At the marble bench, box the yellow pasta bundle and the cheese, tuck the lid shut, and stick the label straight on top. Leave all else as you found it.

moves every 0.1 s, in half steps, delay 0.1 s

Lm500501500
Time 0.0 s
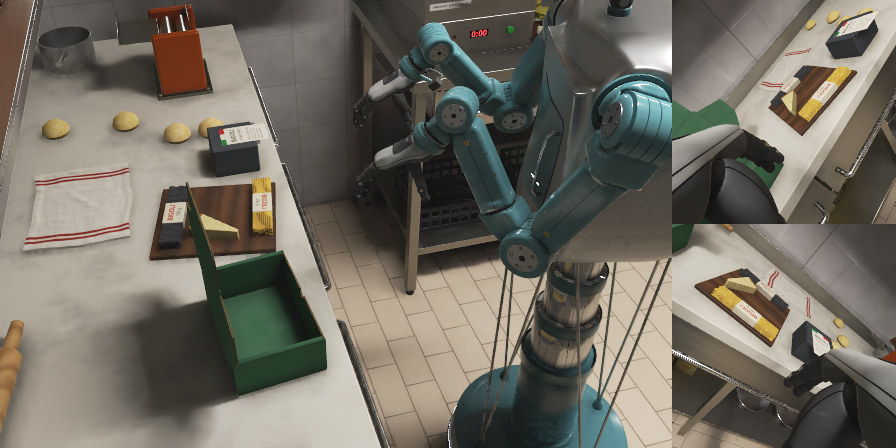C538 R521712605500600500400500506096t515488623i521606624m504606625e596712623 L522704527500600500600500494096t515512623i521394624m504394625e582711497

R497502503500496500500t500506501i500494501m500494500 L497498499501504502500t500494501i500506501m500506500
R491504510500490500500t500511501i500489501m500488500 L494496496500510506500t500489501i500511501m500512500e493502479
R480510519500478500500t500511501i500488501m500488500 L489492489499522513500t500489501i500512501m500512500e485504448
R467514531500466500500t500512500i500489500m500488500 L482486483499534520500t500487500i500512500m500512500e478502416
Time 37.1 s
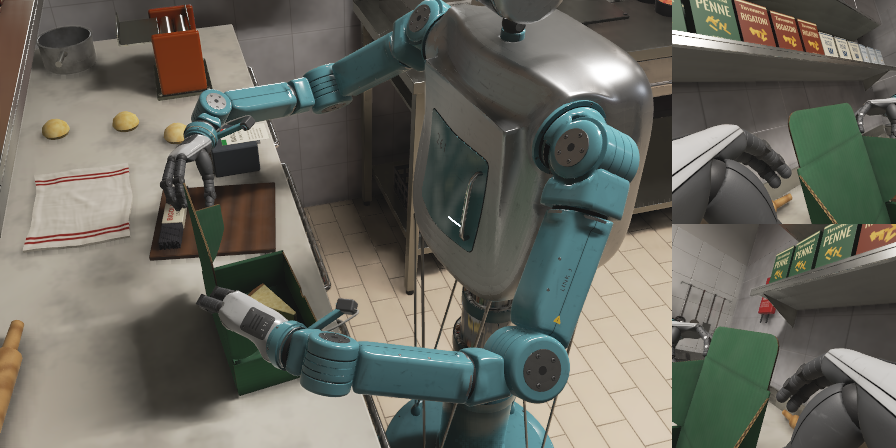C538 R431694509519566427443447437054t515512625i521581625m504582625e489686603 L458693438467566567585552490056t516489624i521418625m504418625e561694414

R513512469508512477500 L490512532509488479500
R522514459511508485500 L489512546503490481500
R530514462507504491500 L496514549500496489500
R536516472 L509518544
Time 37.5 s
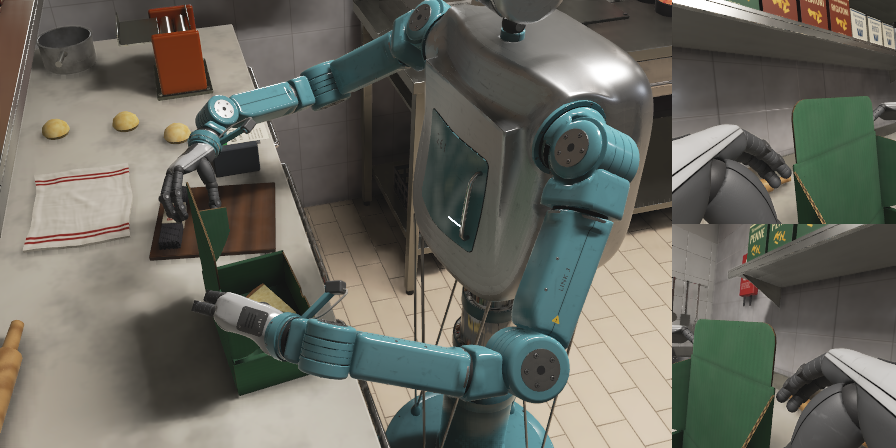C538 R434696503523567430432460439055t515512625i521581625m504582625e488684603 L456696445471567569592540500056t515489624i521418625m504418625e560694415

R542522491491496504500 L527522534504504509500t500499500
R547526509483492511500 L540524524508508518500
R546532518481492512500t501499500 L546530518508508520500
R544536517482492509500 L545536514508508518500t501499501
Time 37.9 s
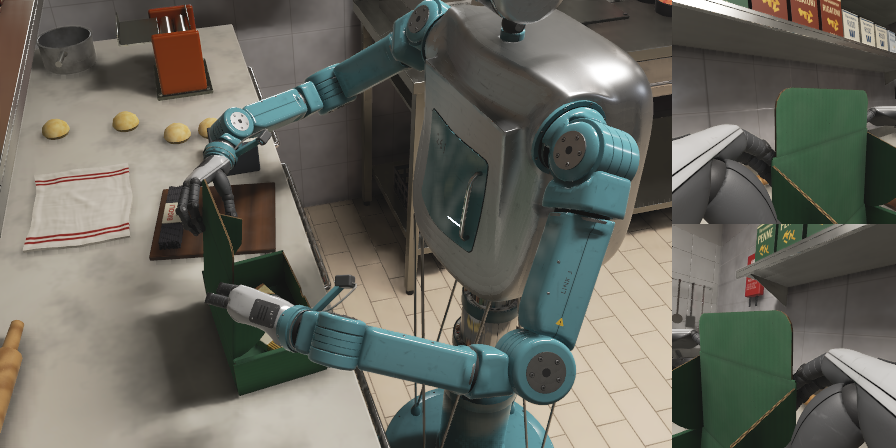C538 R443700502523563426435453440055t514512625i521582625m504582625e495691605 L462700452469563571588547498055t515488624i521418625m504418625e568701418

R539542516483490507500 L539542512507508517500
R535546516483490505500 L537546511509510516500
R530546516486490502500 L532548509504512516500i500501500
R528544515491490495500 L528544506499514518500t501501500
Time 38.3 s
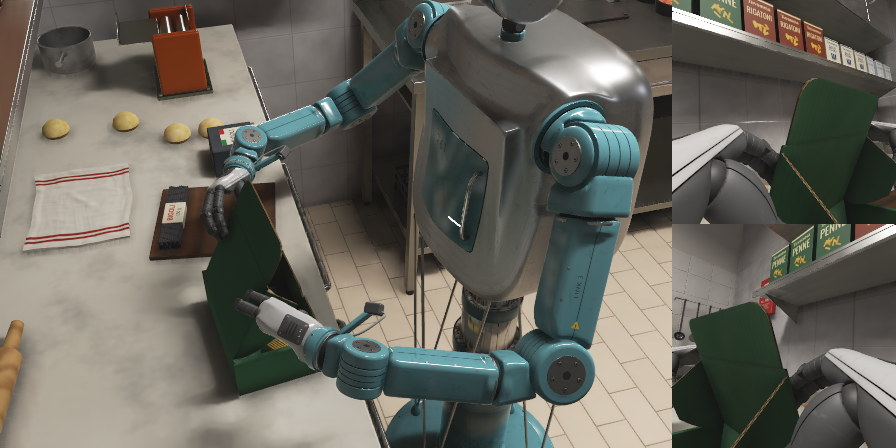C538 R451709505525554420441443443056t515511625i521583625m504582625e506700604 L470709454466554577582557495055t515487625i521417625m504418625e575707425

R521532513503492481500t502500499i500497500 L520534502487516516500i500502500
R515522511512492471500e482480520 L514522498476518514500
R510514509516492470500i499497500 L510504498469518515500
R508514508516494472500t501501500 L508490499467518516500
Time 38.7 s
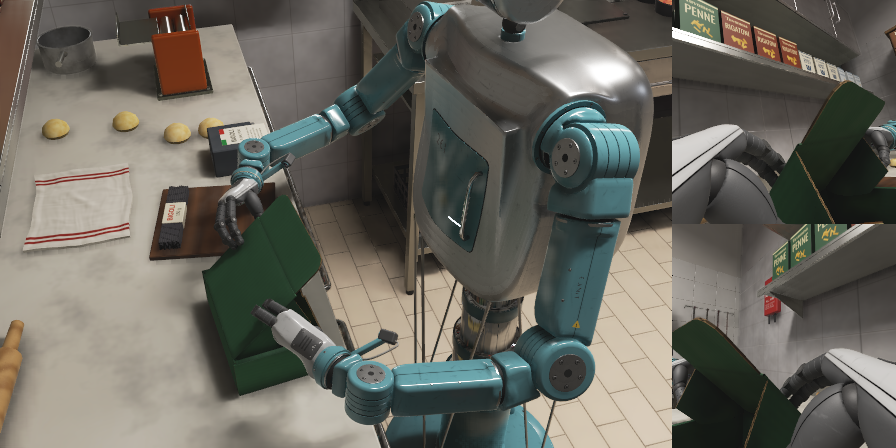C538 R455714508538552423438453438057t516511624i521582625m505584626e504699606 L474715455469559574573565479055t515488625i521418625m504418625e574707425

R506516504515496474500i500499500 L509480501468518517500t500500499
R506518504514496477500t500501501i500501500m499496499 L510474502468520517500i500499500
R505518502512494478500t499500501 L510472504467520516500
R503516503512494478500m498495499 L511472511467518516500
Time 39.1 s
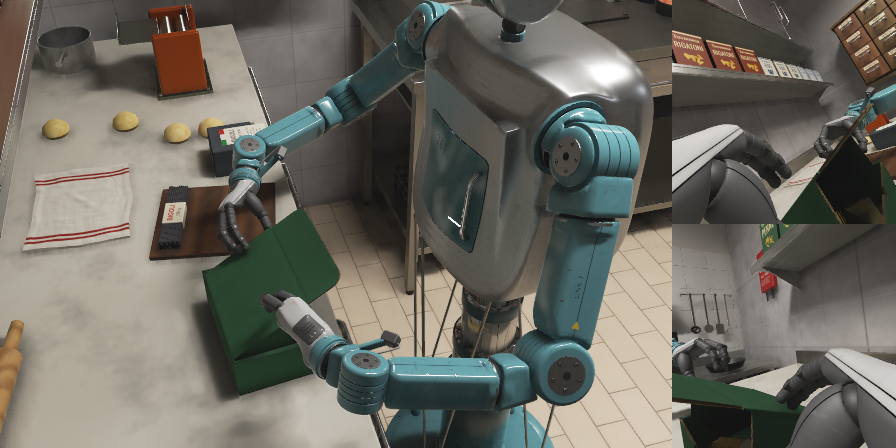C538 R457717509551551431433472431056t516512624i521581625m505584625e501695607 L476711455470573561559565452055t516488624i521418625m504418625e572703420

R503514503511496480500 L516478528467518516500
R503512503508498484500m498495500 L521482550468520517500
R503510501508498488500 L525488572470520517500
R500508500507498491500m499494500 L530492589470518517500
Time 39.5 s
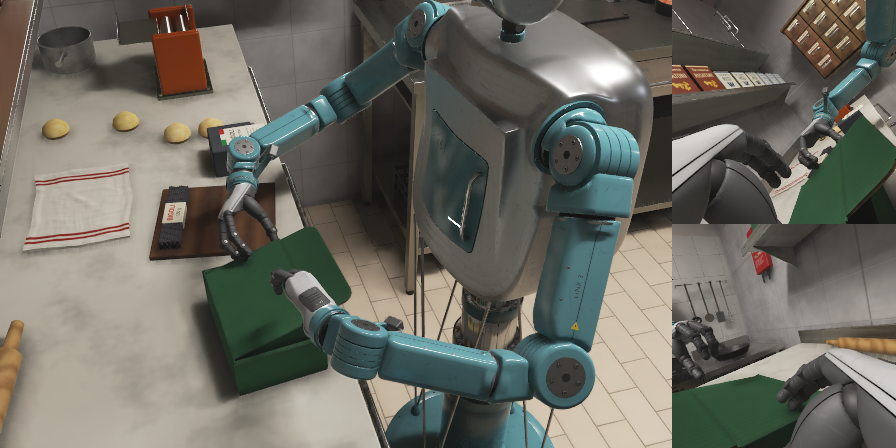C538 R458719509558548434432483428056t515512625i521581625m503584625e499694606 L480707461468581549545558433055t516488624i521418625m504418625e571701417

R500508500505498491500 L532494597470518517500
R501508502505498491500m500495499 L532496597469518515500
R500508500505498491500 L529496592469518515500
R500508500505498491500 L527496582473516513500
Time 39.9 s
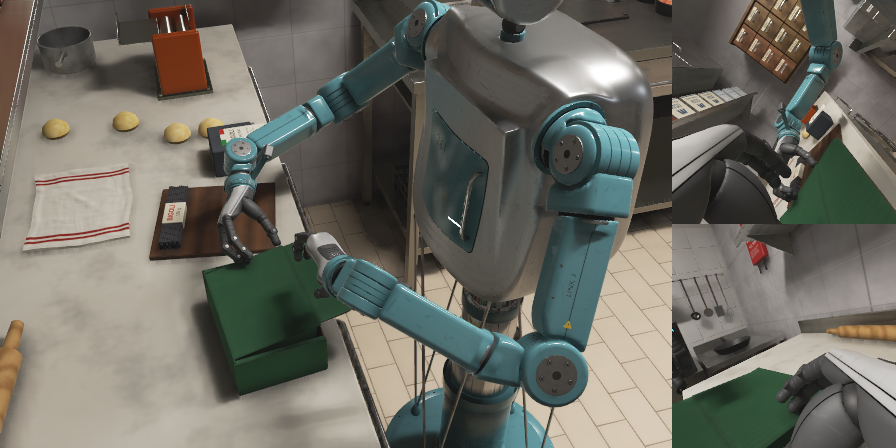C538 R458720510562547437433490427055t515512625i521581625m504581625e497693605 L486707481464587534530545416055t516488624i521418625m504418625e568702420

R502506499504500494500 L521496561480512510500
R502504499503500497500 L512498540488508507500
Rm500498500 L506500519
L502500506
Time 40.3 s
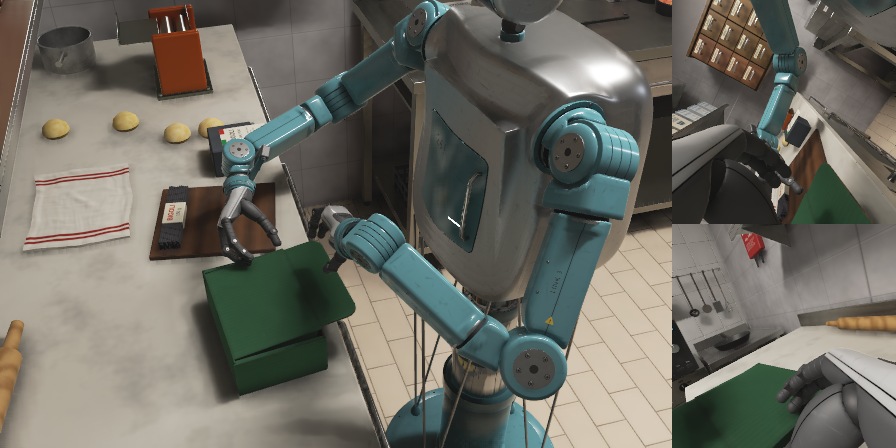C538 R458721510564546438433494426054t515511625i521581625m504580625e497693604 L489706492460588525520535409055t516488624i521418625m504418625e564703422

hold
R500502500m500499501
Rm500500501
R499500498502502499500 L500504500
R498498496505506496500m500501500 L503508501500502500500
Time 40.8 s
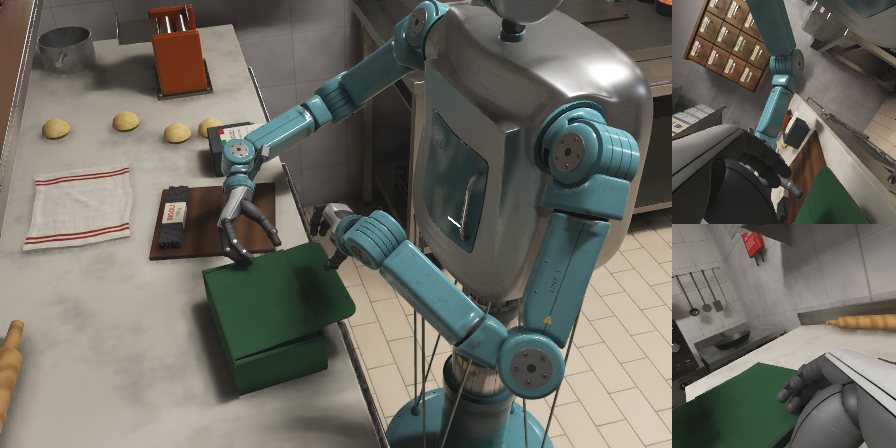C538 R458721510563546438432494427054t515511625i521581625m504580625e497693605 L490706492460588526520536409055t516488624i521418625m504418625e565703422

R495492493508510492500 L505518502
R489484489512518487500 L507528501
R483476485515524483500m499502500 L510538502498502501500
R482474483518528482500 L512542504
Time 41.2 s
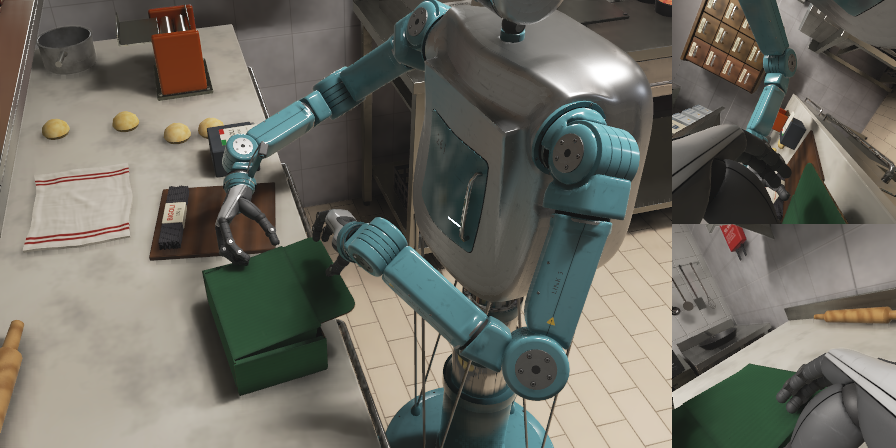C538 R456718507560546435424506435055t515511625i521581625m504581625e495690607 L491712492460588526519535408055t516488624i521418625m504418625e568704423

R481480469519530479500 L512542504498502501500
R476488447519530479500m500501500 L512538502498504501500t500500501
R470498422518530480500 L510532502
R464510402518530482500 L507528501500504500500
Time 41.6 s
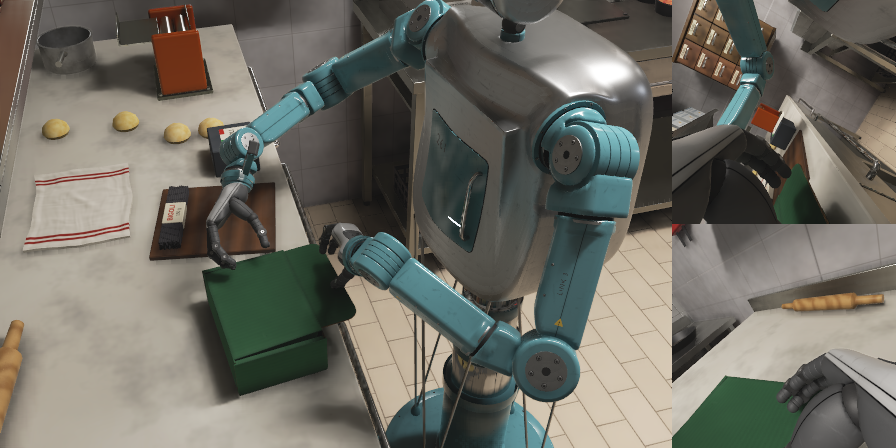C538 R451716497552547429415525454055t515511625i521581625m504582625e488685602 L493719493460588525516534407055t514488624i521418625m504418625e572705423

R465516393517528482500e459494400 L505526502t501500500
R466516397517526482500 L504524500498502501500
R477522419513520488500 L505528502498504501500t502501500
R492536449 L505538502498506501500
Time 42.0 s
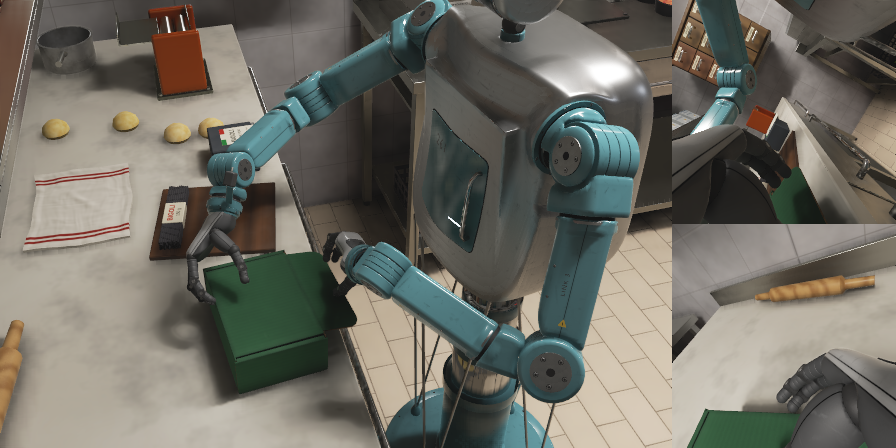C538 R445719476546550426412539472055t515511625i521581625m504582625e481684582 L494724493460588526514533407054t514487624i521418625m504418625e574706423

R505542476501504502500 L501548502497506503500t502502500
R510536494498500505500 L496556502497506503500
R511522500499500503500 L489556500498506501500
R504512500503504497500 L483548496498508501500
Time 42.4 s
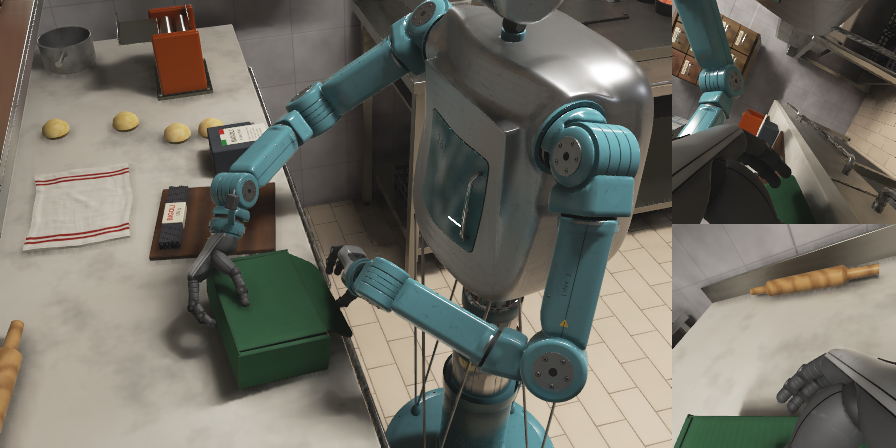C538 R446726474544550426411538473055t515511625i521581625m504582625e483687579 L494734494460588525510531406053t515486624i521418625m504418625e574707424

R498500496508508488500 L477528492497508503500t501504500
R495496493512514478500 L472500490497508503500t499504500
R495496493515518474500m500498500 L472478490497506503500t497503500
R497498493515518472500 L473464492499506503500
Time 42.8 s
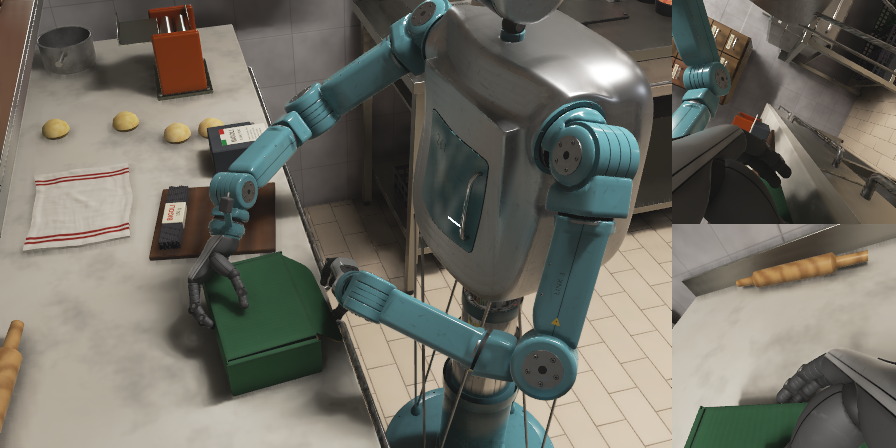C538 R445726473543551425415550485057t515511625i521581625m504586625e482685576 L490736492461588525504529405056t521489624i521418625m504418625e570706425

R499498492515516472500m500494500 L475456491t493502500
R499500492515516472500m500493500 L475452491t492501500
R499500492515514474500m499492500 L477452492500498500500t491500500
R499500492514514477500 L477452492502494499500t491500500
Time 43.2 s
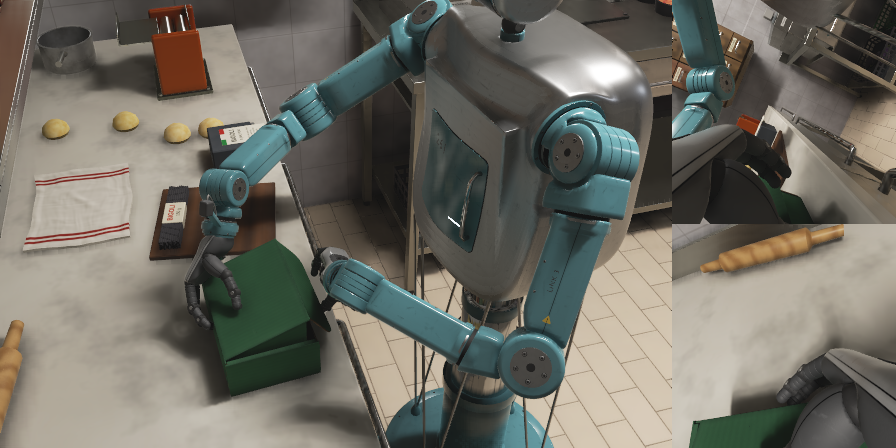C538 R443725471544550425424565500057t515511625i521581625m505585626e480682570 L486728491461588525504529404057t517490625i521418625m504418625e565703423

R501500493509512481500m498492499 L477458492506488498500
R503502497507508486500 L477466492511480495500t494499499
Rm499493499 L479474491514472492500
R504500498 L484484492516468491500t497499499
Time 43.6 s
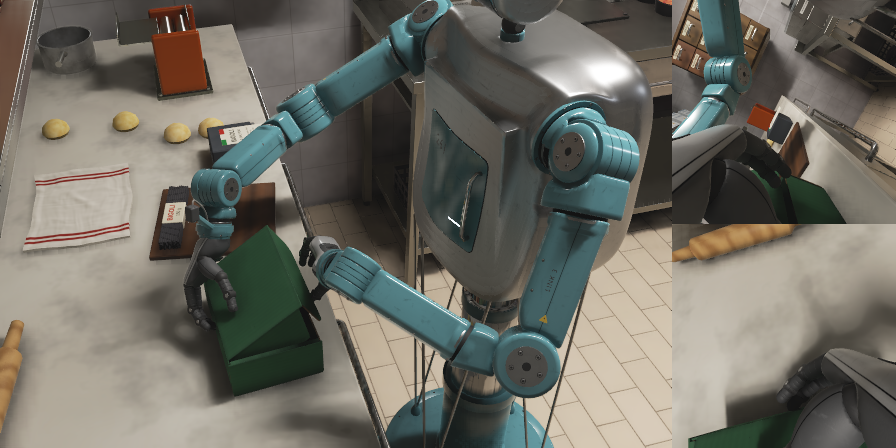C538 R443725471543551426431572508055t515511625i521581625m504582625e479681566 L482721489461588526518535408055t513488624i521418625m504418625e564703423

R504500498 L485494495516464491500
R504500500497496503500 L486502497516464491500t502500500
R507500501493492509500 L489508500516466491500t504500500e526524531
R509502505488486518500 L494516502512472493500m499502500
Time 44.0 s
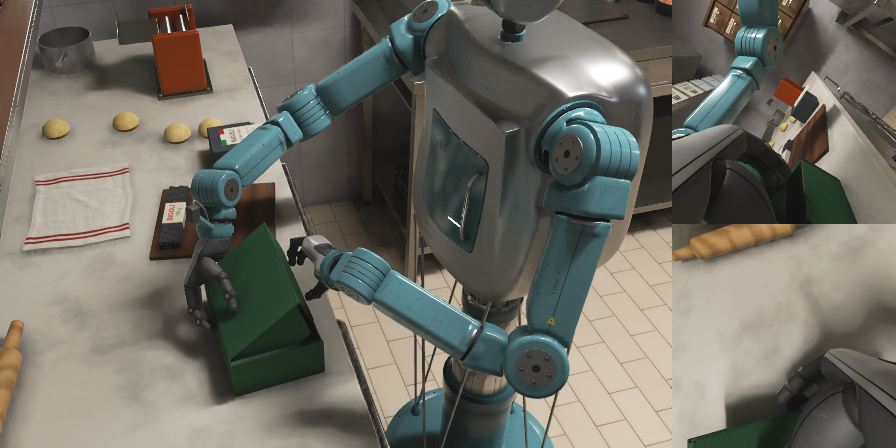C538 R443725470544550425428570505055t516512625i521581625m504581625e480681567 L480721489460588526541543420056t513488624i521418625m505417625e569707427

R510502509487482525500e504512537 L502522504508478494500
R511504511484480528500e506514541 L503522503505486496500
R511506511482480529500t495500499m500497499 L508520503503492497500
R511510511483478531500t494500499 L510518504m498501500
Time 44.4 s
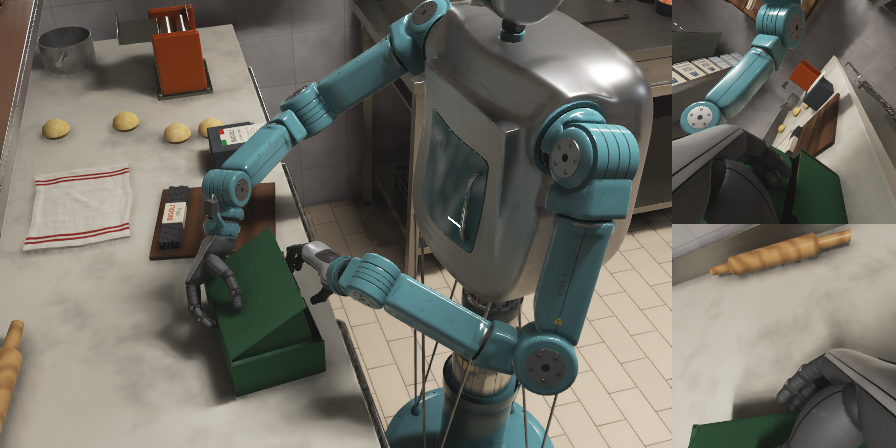C538 R445725472544550425417555488053t520512625i521581625m504579625e481684575 L481726489461588526551544426055t514488624i521418625m505419625e574710431

R509510511484478530500t492500499m500499499 L518508506496500500500
R509512511485480528500t490499500 L526494511491506499500
R507512512487484525500t489499500m500501500 L529486512490508498500
R504510509490488517500t490499500m500503501 L522488511493508499500m501499500
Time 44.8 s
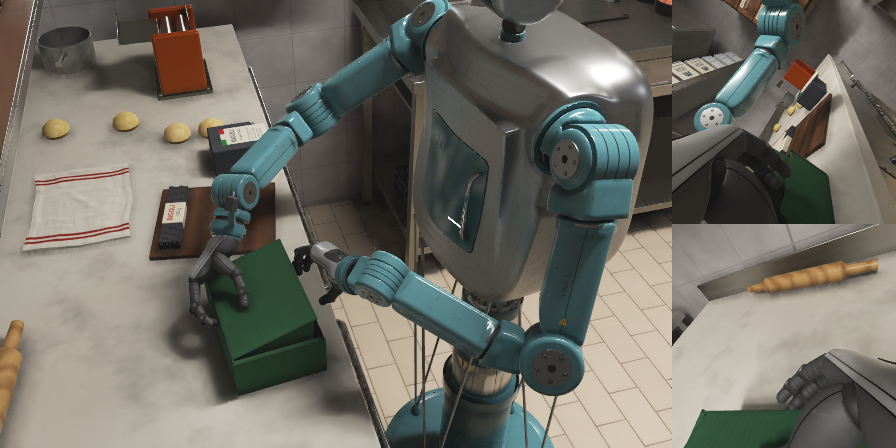C538 R446726473544550425411536472053t517512624i521581625m504579624e483687580 L486726491462590523550540423055t514488624i521418625m503419625e576710430

R502506506496492510500t492500499 L513492505496504500500
R502506504t492500499 L505496502
hold
hold
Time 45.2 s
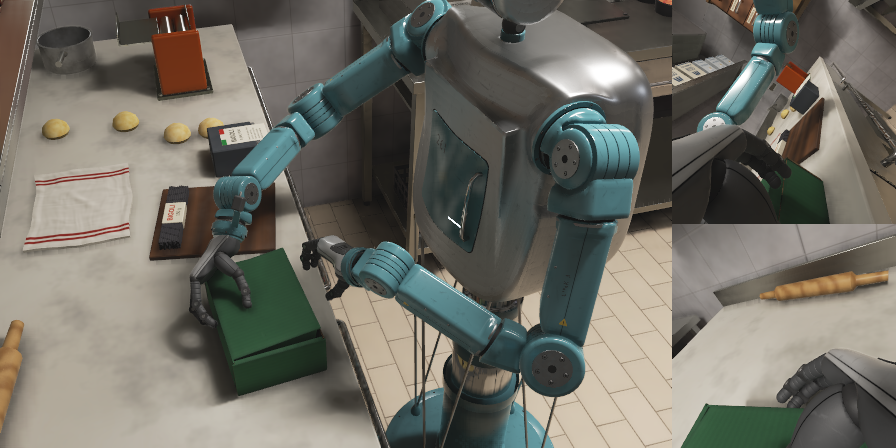C538 R447726474544550426411531468055t516512624i521581625m504581625e484688580 L487724492463590522548539422055t514488624i521418625m504419625e576710430

hold
Rt492500500
R499506503502502499500t497506500i500494500m500494500 L498498501497502499500
R493506499504506494500t499512500i500489500m500489500 L497494499495506498500
R485498495509510485500i500488500m500488500 L494486496488510496500
R478486494517518473500t499512500i500495500m500502500 L492476490481516495500
R476470495522526463500t499504500i500497500 L489466489476522495500
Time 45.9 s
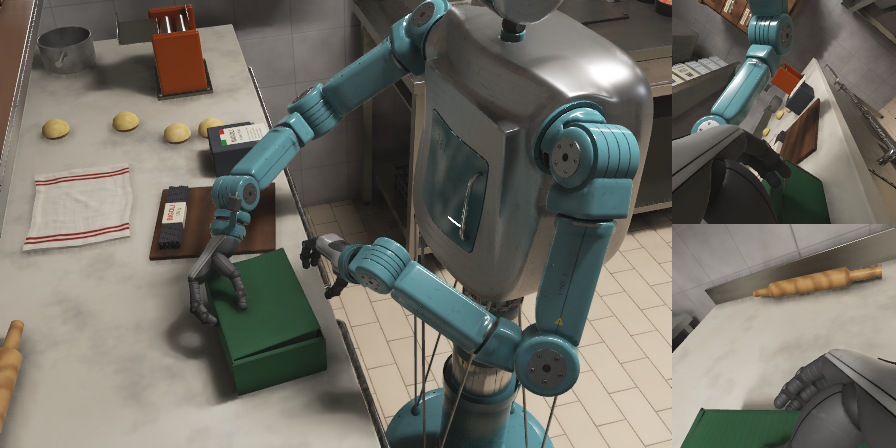C538 R444725473544550426413543478034t515522624i521570625m504573626e482686577 L486722491466593517543531415055t514488624i521418625m504419625e569707428

R477458501526530457500t500503500 L489462489472524494500
R479456511523528460500t500502499i500497499m500493499 L479466487471524493500
R479458522517524467500t500501500i500499500m500497500 L462474481471524493500
R477466544503518486500m500494500e488478533 L449488480475522493500
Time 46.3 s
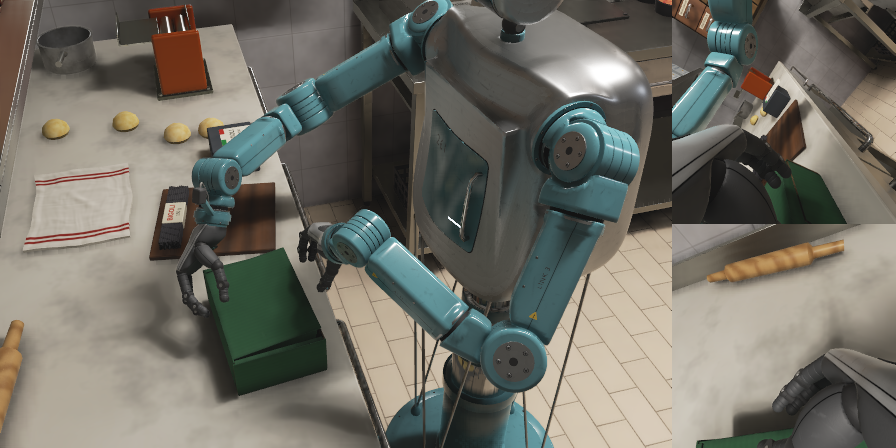C538 R440718474543550425424565500031t515525624i521568625m504574625e477678572 L483716488472596504531513406055t514488624i521418625m504419625e553699425

R475476575487510510500t500499500i500501500m500498500 L447502483481518495500
R476482603476504525500t500504499i500497499 L462520487486512497500
R477484613471502534500t500501500i501500500m500497500 L488534496
R483484615471502536500t500502500i500499500m500499500 L503538501
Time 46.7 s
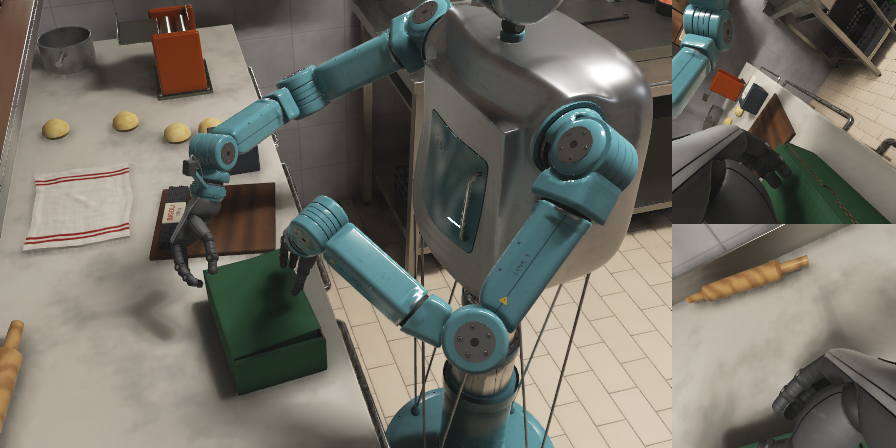C538 R434712490534545417420560499028t515526624i521567625m504572625e481680594 L474718484475597495520500402055t514488624i521418625m504419625e545694427

R491486614478500537500t501506499i500497500m500497499 L506534500
R500488615485500537500t500499500i500501500m500498500e552482610 L504528500
R508492614491500536500 L503520501i500501500
R517494614499500535500 L503500501
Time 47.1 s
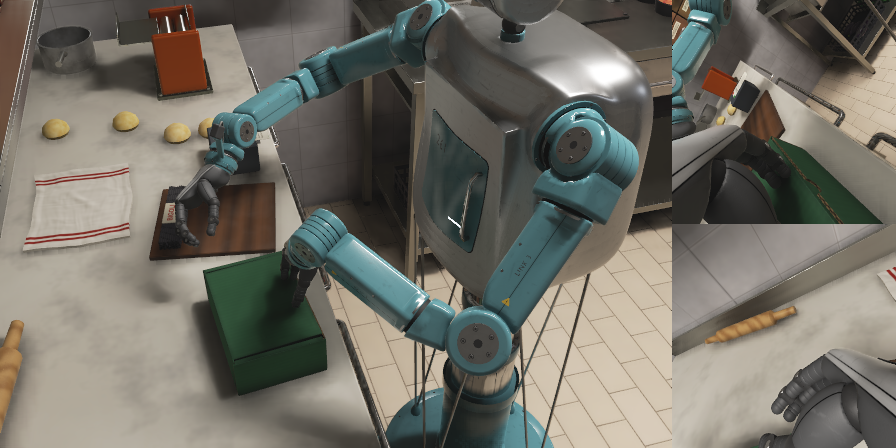C538 R432709514522540411407536493024t515528624i521566625m504569625e492677617 L475724484475597495520500402055t514488624i521418625m504419625e547696427

R523496614506500534500 L503472501
R529498611509500533500 L500444500
R531498611511502532500 L500424500
R528498594510502528500 L500430500
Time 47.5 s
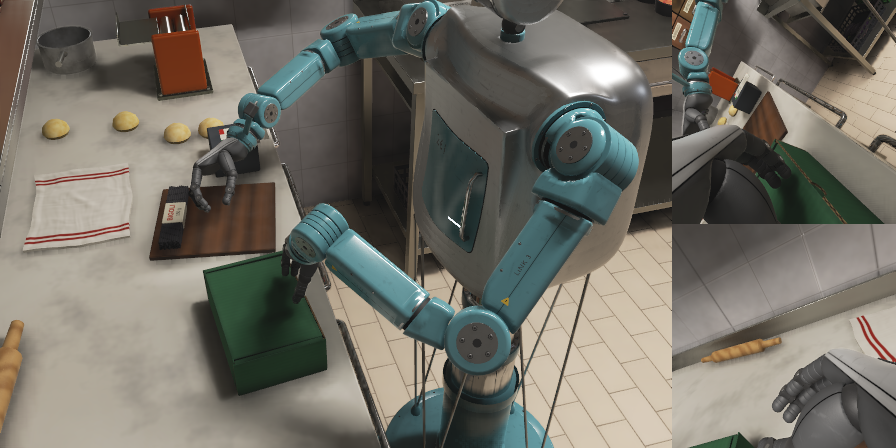C538 R437709538511548413401512495027t515526624i521568625m504568625e504665635 L476717485474597495520500402055t514488624i521418625m504419625e544693426

R522498564507500521500 L500456500
R516500543503500514500 L498480501
R511500537503500512500 L497490499
R512500538505500511500e526484515 L500490500
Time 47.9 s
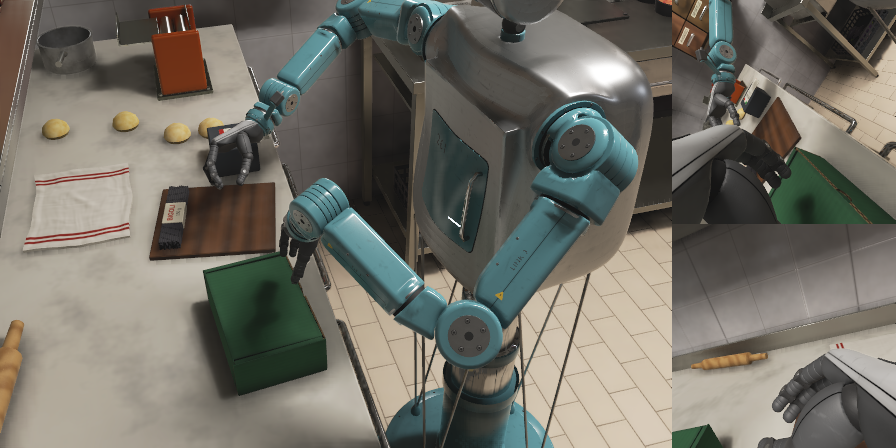C538 R440709552503553415400498496027t515526624i521568625m504568625e511657641 L476708485474597495520500402055t514488624i521418625m504419625e542691426

R513500538505500511500 L500488500
R513500538505500511500
R511500537503500512500 L500496500
R512500538503500512500e529494512
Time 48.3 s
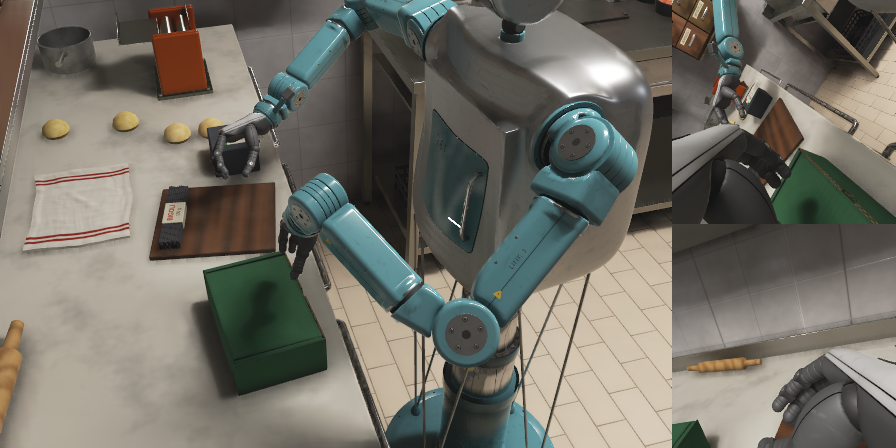C538 R442708559498555417401489495027t515526624i521568625m504568625e516653644 L476706485475597495520500402055t514488624i521418625m504419625e541690425

R512500538503502512500e533498512 Le502504506
R512500540505502511500e533496512
R512500545505502513500e537502511
R519500568507500521500e563508515
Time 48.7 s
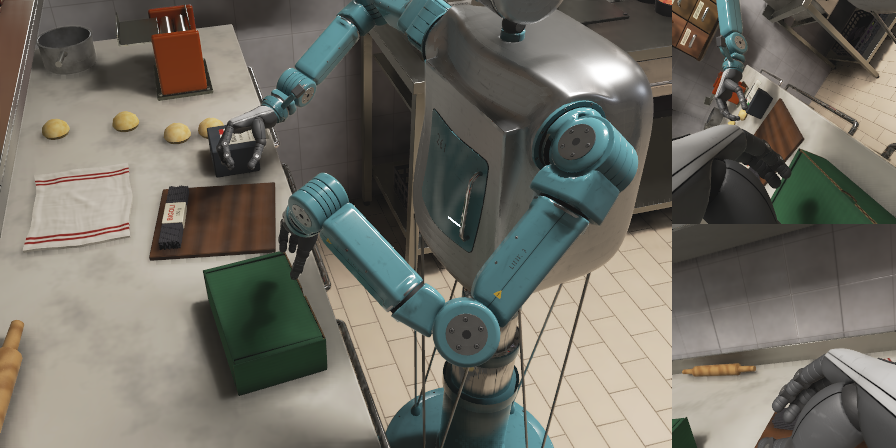C538 R445708567493557418402481495027t515526624i521568625m504568625e523653646 L476706485475597495520500402055t514488624i521418625m504419625e541691426

R526498595509502531500e584516515
R533500612512502534500e595522510
R534500614512502534500e594530502
R532500610512500534500e586536495
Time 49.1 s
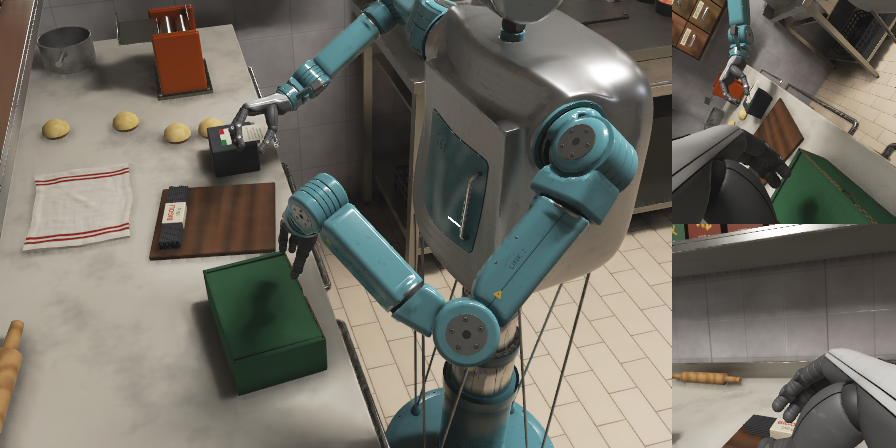C538 R449708587479560423408461495027t515526624i521568625m504568625e542657649 L476706485475597495520500402055t514488624i521418625m504419625e541691426

R532500610512500534500e576546486
R532500610510502535500e567554479
R532502610510502535500e555564471
R532502608512502534500e536568468
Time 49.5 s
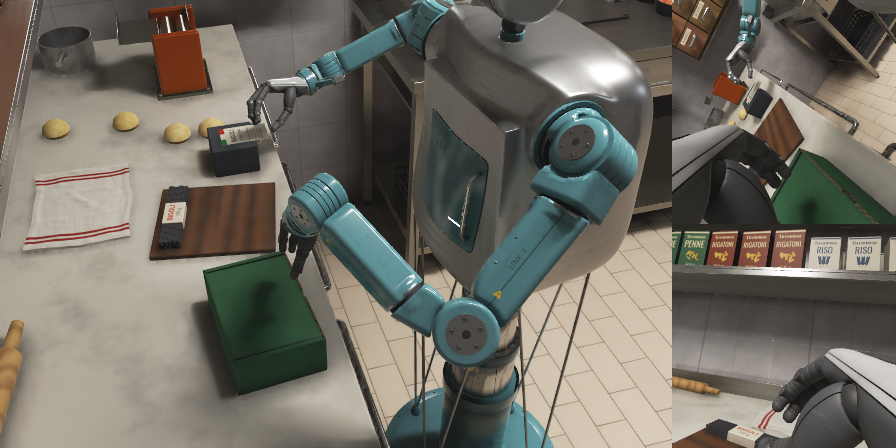C538 R456708611463558428421440492027t515526624i521568625m504568625e556668645 L476706485475597495520500402055t514488624i521418625m504419625e541691426

R531504606511500532500e513556473
R529504601510500530500
R524502590510500528500
R519498566507502521500
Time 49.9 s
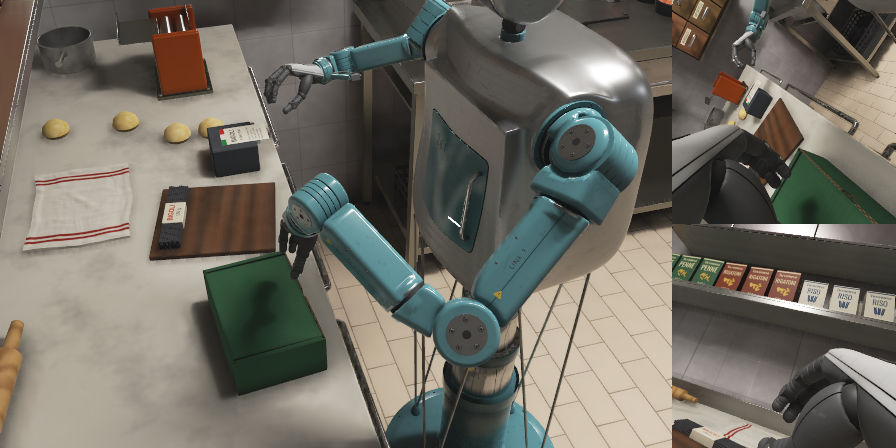C538 R461709633450554432437424487027t515526624i521568625m504568625e556677641 L476706485475597495520500402055t514488624i521418625m504419625e541691426

R510498541503500514500
R503498518502500506500
hold
hold
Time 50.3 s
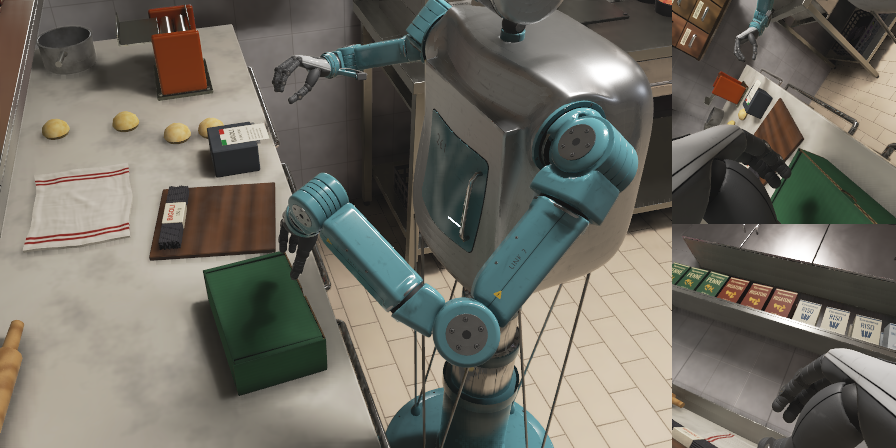C538 R463708641445551434443419485027t515526624i521568625m504568625e554678641 L476706485475597495520500402055t514488624i521418625m504419625e541691426

hold
R497510499499500503500
R492524497499500507500
R486546493498500512500
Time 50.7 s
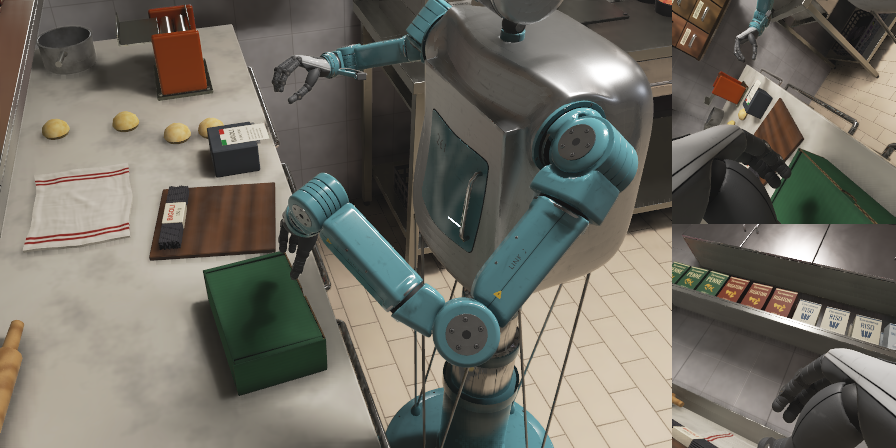C538 R463710640444550434444418485027t515526624i521568625m504568625e552680640 L476706485475597495520500402055t514488624i521418625m504419625e541691426

R479562487497500514500
R473562483496500512500
R470552480498500510500
R467538479499500507500
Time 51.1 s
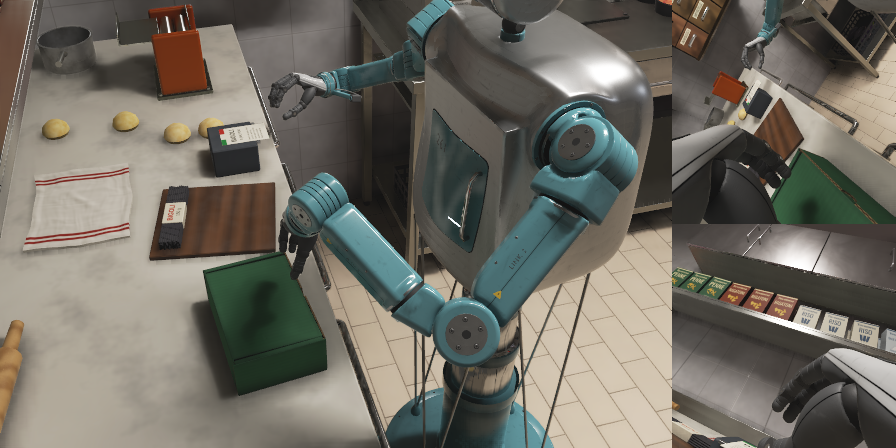C538 R458721638440543433452413487027t515526624i521568625m504568625e540689634 L476706485475597495520500402055t514488624i521418625m504419625e541691426

R467528479500500504500
R467518479
R469512478
R473510481500500500500
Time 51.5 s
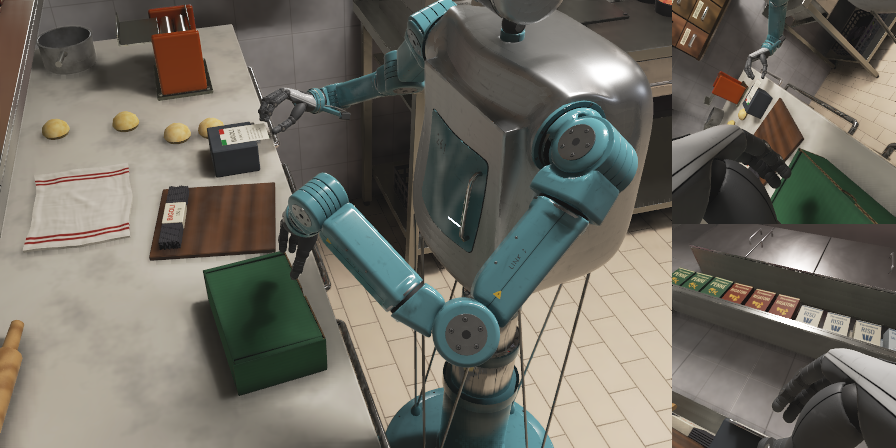C538 R451726632439541432455412488027t515526624i521568625m504568625e532692630 L476706485475597495520500402055t514488624i521418625m504419625e541691426

R479508485
R486504493
hold
R500500500
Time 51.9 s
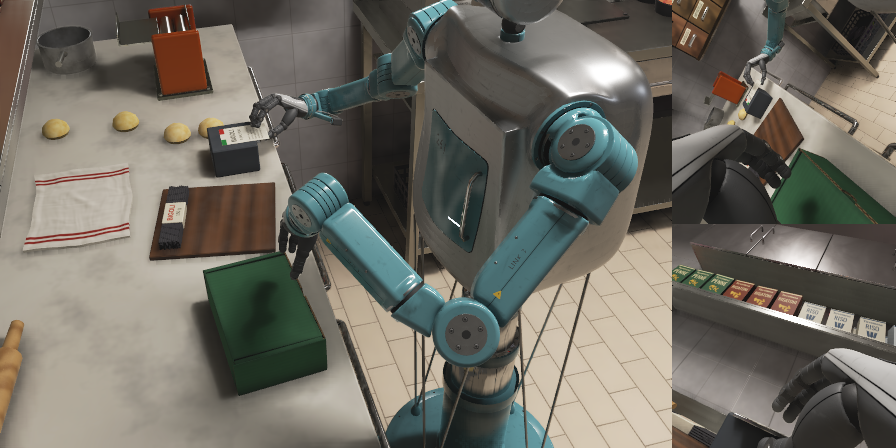C538 R448728630439540432455412488027t515526624i521568625m504568625e529693629 L476706485475597495520500402055t514488624i521418625m504419625e541691426

hold
hold
Rt500504500i500496500m500495500 Lt501494500i500506500m500505500
Lt501488500i500511500m500511500
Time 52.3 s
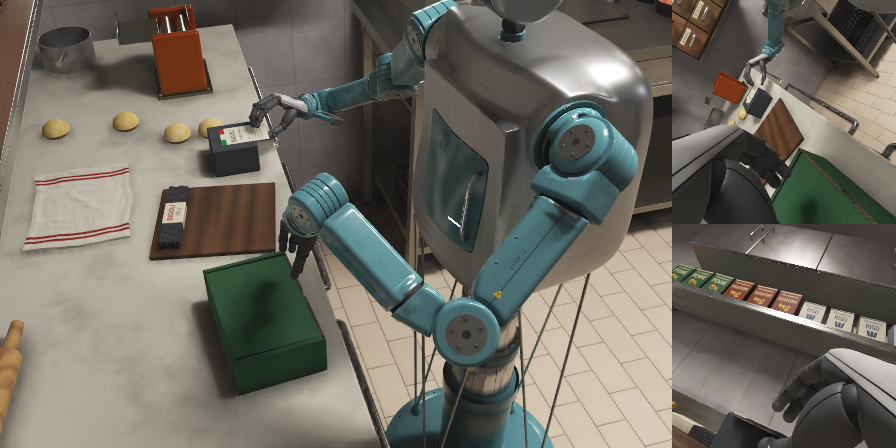C538 R448727630439541432455412488026t515527624i521567625m504567625e529693629 L476706485475597495520500402052t515487624i521420625m504420625e541691426

Rt500504500i500496500m500495500 Lt501498500i500502500m500502500
Rt500504500i500496500m500494500 Lt500494500i500503500m500501500
Ri500496500m500495500 Lt500500501i500502500m500502500
Rt500503500i500496500m500494499 Lt500497500i500505500m500505500
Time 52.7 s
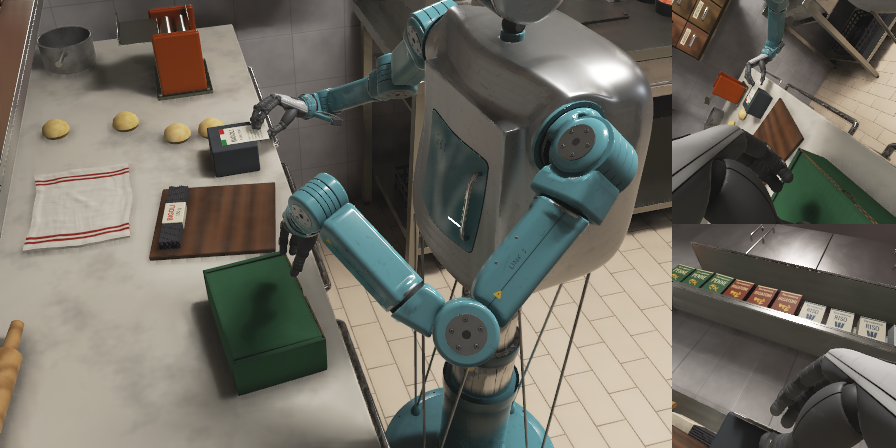C538 R448727630439541432455412488014t515532624i521562625m504560626e529693629 L476706485475597495520500402039t515480624i521426625m504425625e541691426

Rt500503500i500496500m500494499 Lt500496500i500505500m500505500
Rt500504500i500496500m500495500 Li500502500m500501500
Rt500504500i500496500m500496500 Lt501488498i500507499m500503499
Rt500504500i500496500m500501500 Lt500501500i500501500m500501500
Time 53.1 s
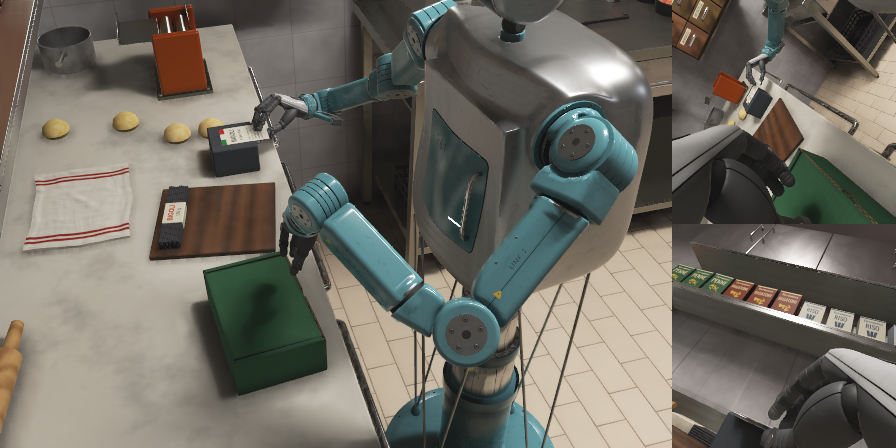C538 R448727630439540432455412488006t515535624i521557625m504554626e529693629 L476706485475597495520500402029t516474624i521431625m504429625e541691426

Rt500499500i500495500m500501500 Lt500495499i500505499m500503499
Ri500495500 Lt499504501i500497501m500500501
Rt500503499i500499499m500498499
Rt501512496i499496497m501496498
